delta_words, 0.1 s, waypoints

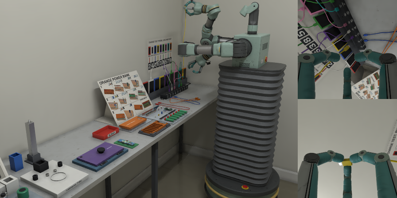R 270 -26 2295, -84 -7 54, -32 86 -39, 17, tips 0 -17 132, 14 6 130, -15 9 132. L 332 440 2255, -62 68 40, 57 73 -37, 36, tips 0 26 133, 22 -13 132, -22 -13 132. Base. Camera 679, 0 29 96, 100 0 0

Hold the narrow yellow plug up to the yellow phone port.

R right 0 tipaway 0 close 14t500509494i488495492m513493490 L right 0 close 1t500500500i500500500m500500500 B500500500
